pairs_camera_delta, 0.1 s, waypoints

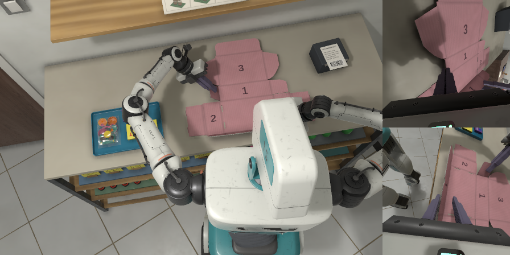R 314 -10 1418, -46 23 86, -15 -97 18, 40. L 93 -162 1532, 65 43 63, 76 -26 -60, 2. Base. Camera 2240, -7 -38 -92

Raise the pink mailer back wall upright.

R: position x=+11 y=-8 z=-16 rotation rx=+0.3 ry=+0.1 rz=+1.2 grip=+4 | L: position x=-1 y=+3 z=-5 rotation rx=+7.3 ry=+1.2 rz=+0.0 grip=-2 | base forward=+0 left=+0 turn_left=+0.0
